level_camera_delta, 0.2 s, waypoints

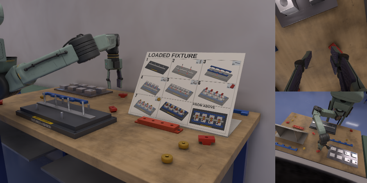R -134 226 1194, 0 100 1, 86 0 52, 49. Base. Camera 1164, 0 22 98, 100 2 0

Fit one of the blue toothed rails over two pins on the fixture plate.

R533500497503550501500 B500501500
